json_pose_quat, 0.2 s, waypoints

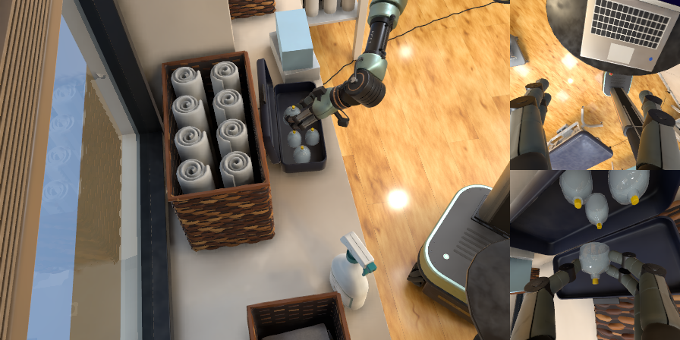R 390 -623 117, 22 -71 -67, 97 22 8, 34, tips 0 -26 145, 12 27 147, -12 23 146. L 411 361 438, 0 0 -100, 0 -100 0, 126, tips 0 75 145, 12 -74 147, -12 -74 147. Camera 1088 -120 1207, -38 -37 -84, -61 79 -8
{"right": {"position": [0.390, -0.623, 0.117], "rotation": [0.338, 0.582, 0.705, -0.224], "gripper": 0.034, "thumb": [0.000, -0.026, 0.145], "index": [0.012, 0.027, 0.147], "middle": [-0.012, 0.023, 0.146]}, "left": {"position": [0.411, 0.361, 0.438], "rotation": [0.000, 1.000, 0.000, -0.001], "gripper": 0.126, "thumb": [0.000, 0.075, 0.145], "index": [0.012, -0.074, 0.147], "middle": [-0.012, -0.074, 0.147]}}

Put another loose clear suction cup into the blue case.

{"right": {"position": [0.344, -0.654, 0.116], "rotation": [0.325, 0.612, 0.665, -0.278], "gripper": 0.020, "thumb": [0.000, -0.017, 0.143], "index": [0.012, 0.018, 0.145], "middle": [-0.012, 0.018, 0.145]}, "left": {"rotation": [0.000, 1.000, 0.000, 0.000]}}
